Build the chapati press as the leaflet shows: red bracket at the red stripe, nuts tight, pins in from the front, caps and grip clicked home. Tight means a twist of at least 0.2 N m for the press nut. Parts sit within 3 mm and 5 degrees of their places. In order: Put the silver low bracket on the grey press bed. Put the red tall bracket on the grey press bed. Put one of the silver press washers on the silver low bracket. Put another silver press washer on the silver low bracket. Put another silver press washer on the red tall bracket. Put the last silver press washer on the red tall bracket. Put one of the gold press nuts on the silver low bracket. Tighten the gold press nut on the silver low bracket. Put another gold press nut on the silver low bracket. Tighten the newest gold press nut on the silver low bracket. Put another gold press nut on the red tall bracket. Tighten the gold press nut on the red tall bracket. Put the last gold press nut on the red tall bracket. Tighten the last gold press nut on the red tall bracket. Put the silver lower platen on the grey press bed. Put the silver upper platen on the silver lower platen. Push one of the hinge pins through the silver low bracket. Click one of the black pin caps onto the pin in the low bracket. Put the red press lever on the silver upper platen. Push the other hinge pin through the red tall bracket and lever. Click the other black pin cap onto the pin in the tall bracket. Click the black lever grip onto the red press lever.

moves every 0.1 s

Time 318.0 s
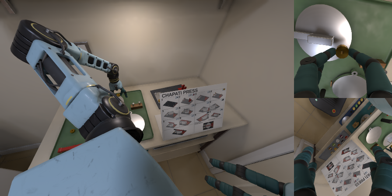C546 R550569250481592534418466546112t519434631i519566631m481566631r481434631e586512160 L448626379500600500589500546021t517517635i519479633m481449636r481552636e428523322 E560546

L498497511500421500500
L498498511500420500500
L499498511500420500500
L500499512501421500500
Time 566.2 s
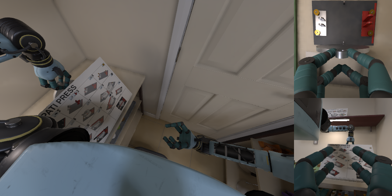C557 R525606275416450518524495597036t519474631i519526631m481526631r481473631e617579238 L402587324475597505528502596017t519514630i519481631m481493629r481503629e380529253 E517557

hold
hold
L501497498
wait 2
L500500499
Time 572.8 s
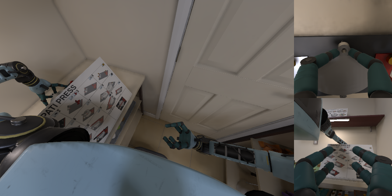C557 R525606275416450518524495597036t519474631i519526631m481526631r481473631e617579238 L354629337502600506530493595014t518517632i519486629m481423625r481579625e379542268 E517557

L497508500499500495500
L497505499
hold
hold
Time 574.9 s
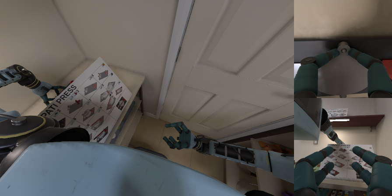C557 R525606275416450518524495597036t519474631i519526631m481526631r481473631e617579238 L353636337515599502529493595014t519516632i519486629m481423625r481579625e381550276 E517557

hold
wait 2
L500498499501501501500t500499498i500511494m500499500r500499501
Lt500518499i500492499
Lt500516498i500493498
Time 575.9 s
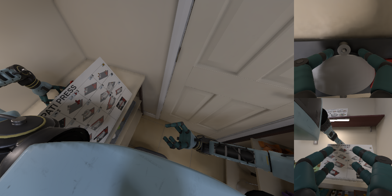C557 R525606275416450518524494597036t519474631i519526631m481526631r481473631e617579238 L353636337515599503530493595047t519536631i519473628m481422625r481578626e381550276 E517557

Li500496503
L501499499t500496500i500498502
Lt500498500i500499503
hold
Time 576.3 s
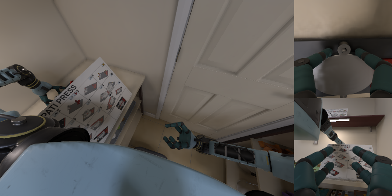C557 R525606275416449518524494597036t519474631i519526631m481526631r481473631e617579239 L353636337515599503530493595043t519531631i519472631m481422625r481578626e381550276 E517557

Li500498502
Li500496502
Li500494501
L501493499500500499500t500513500i500482499m500531506r500469506
L501478499500499498500i500480498
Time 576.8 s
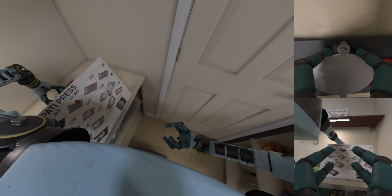C557 R525606275416450518524495597036t519474631i519526631m481526631r481473631e617579238 L353635337515599502530493595056t519536631i519464632m481433629r481566630e381549276 E517557

L501461499i500482498m500531504r500470504
L501447498i500495500m500520500r500484500
L501451498t500501500i500502500m500509499
L501468498i500504501m500503500
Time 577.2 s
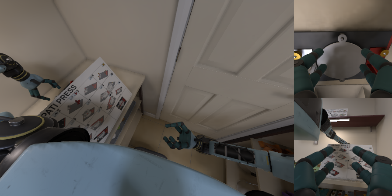C557 R525606275416449518524494597036t519474631i519526631m481526631r481473631e617579239 L353620337515599503529493596072t519543631i519455631m481458631r481544631e379544271 E517557

hold
hold
hold
hold
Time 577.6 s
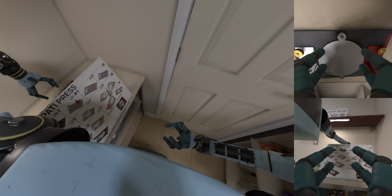C557 R525606275416450518524494597036t519474631i519526631m481526631r481473631e617579238 L353618337516599503529493596070t519543631i519457631m481457631r481543631e379544271 E517557

hold
Lt500503501i500497501m500496501r500503501
Lt500511501i500489501m500489501r500511501
Lt500518501i500482501m500482501r500518501
Lt500517500i500481499m500481499r500519499
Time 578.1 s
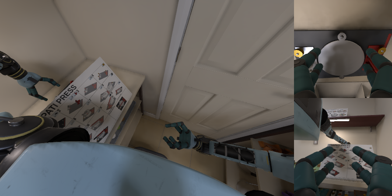C557 R525606275416450518524494597036t519474631i519526631m481526631r481473631e617579238 L353618337516599503529493596096t519557632i519445633m481445633r481556633e379544271 E517557

Lt500513499i500486499m500486499r500514499
hold
Lr500503499
hold
L501498498500502500500t500494500i500506500m500506500r500494500
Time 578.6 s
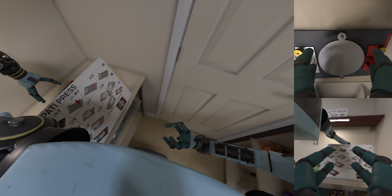C557 R525606275416450518524494597036t519474631i519526631m481526631r481473631e617579238 L353618337516599503529493596112t519566631i519434631m481434631r481566631e379544271 E517557

L503497493500513501500t500488500i500512500m500512500r500488500
L505495487500526502500t500489500r500488500
L506494482500535503500t500489499i500510499m500510499r500489499
L506493481501539504500t500489499i500510499m500510499r500489499
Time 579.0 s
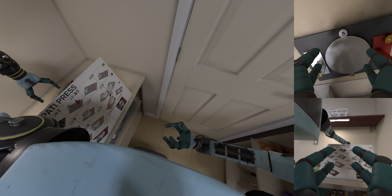C557 R525606275416450518524494597036t519474631i519526631m481526631r481473631e617579238 L354617333514599498555494584089t519552631i519447631m481447631r481552631e379542268 E517557

L505493482501540504500t500489500i500510500m500511500r500489500
L505493484501540503500t500488500i500511500m500512500r500488500
L505493485501540503500t500487500i500512500m500512500r500487500e498495487
L505493487501540502500t500488500i500511500m500511500r500488500
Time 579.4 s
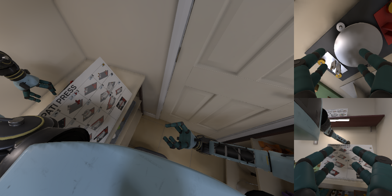C557 R525606275416450518524494597036t519474631i519526631m481526631r481473631e617579238 L356615328507600495587496550061t519537631i519460631m481460631r481538631e379538264 E517557

L505493489502540502500t500488500i500511500m500512500r500488500
L505493490503540502500t500495500i500512500m500512500r500494500
L506493492503540502500t500495500i500505500m500505500r500495500
L507493493503540502500i500505500m500505500r500496500
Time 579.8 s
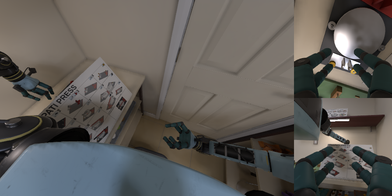C557 R525606275416450518524494597036t519474631i519526631m481526631r481473631e617579239 L357613326502600495600498505042t519528631i519470631m481471631r481530631e378536259 E517557

L509493494503540501500t500496499i500505499m500505499r500494499
L509492495503540500500t500489497i500518495m500518495r500482495
L510492495503540500500t500496499i500506499m500506499r500495499
L511493496503538500500t500503501i500498501m500497501r500502501
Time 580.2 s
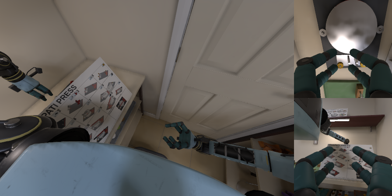C557 R525606275416450518524494597036t519474631i519526631m481526631r481473631e617579239 L360611324500600498591499460025t519521629i519480629m481481629r481519629e379534255 E517557

L508495496502527500500t500506502m500492502r500508502
L505497497
hold
Li500499500
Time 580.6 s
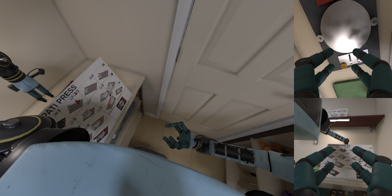C557 R525606275416450518524494597036t519474631i519526631m481526631r481473631e617579239 L362610324500600500583500444037t519526631i519474631m481474631r481526631e379533253 E517557

hold
hold
B498500501
B490501503
B479502506
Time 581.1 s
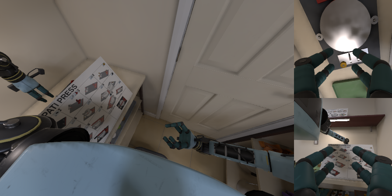C558 R524606275416449519524495597036t519474631i519526631m481526631r481473631e617579238 L361610323500600499583500444037t519526631i519473631m481474631r481526631e379533252 E517557

B468503509
B458503512
B448503515
B441504517
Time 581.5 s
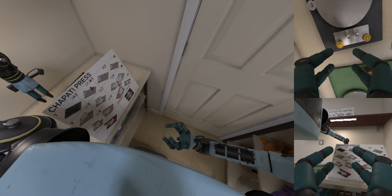C557 R524606275416450518524494597036t519474631i519526631m481526631r481473631e618579240 L361610323500600500583500444037t519526631i519473631m481474631r481526631e380533255 E517557

B436505519
B432505520
B429504521
B429504521
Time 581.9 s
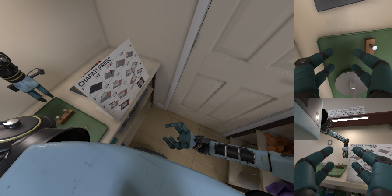C557 R525606275416450518524494597036t519474631i519526631m481526631r481473631e619579241 L362610324500600500583500444037t519526631i519473631m481474631r481526631e381533257 E517557

B431505520
B436505519
B441504517
B449503515
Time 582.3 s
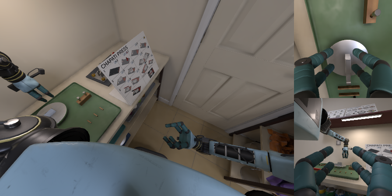C557 R525606276416450518524494597036t519474631i519526631m481526631r481473631e619579241 L362610324500600500583500444037t519526631i519473631m481474631r481526631e381533256 E517557

L502499501 B457503513
B467503510
B478502506
B490501503
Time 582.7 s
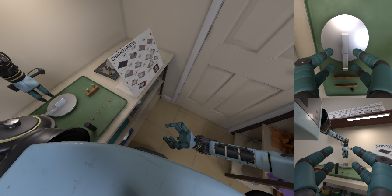C557 R525606276416450518524494597036t519474631i519526631m481526631r481473631e618579240 L362610325500600500583500444037t519526631i519473631m481474631r481526631e380533255 E517557

hold
hold
hold
hold
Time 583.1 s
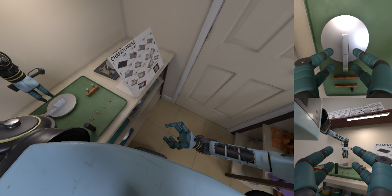C557 R525606275416450518524495597036t519474631i519526631m481526631r481473631e617579238 L361610324500600500583500444037t519526631i519473631m481474631r481526631e379533252 E517557

hold
E505498
E526493
E558485
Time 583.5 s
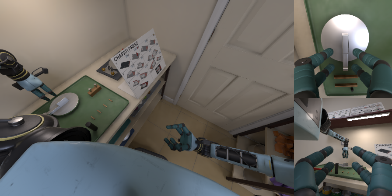C557 R527606274417450522529494596036t519474631i519526631m481526631r481473631e617579233 L366610330500600500580500440037t519526631i519473631m481474631r481526631e380533258 E520557

E593477
E619470
E630468
E622469
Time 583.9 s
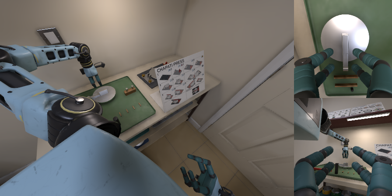C550 R543609256436450558569494572036t519474631i519526631m481526631r481473631e605582178 L426612379500600500544500410037t519526631i519473631m481474631r481526631e405536309 E547550

E598475
E562484
hold
hold
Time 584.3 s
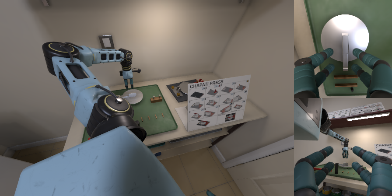C546 R548610242454450573586494551036t519474631i519526631m481526631r481473631e587583151 L468614393500600500518500402037t519526631i519473631m481474631r481526631e430537330 E563546

hold
hold
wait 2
L505515496500498500500
L509530494500496500500
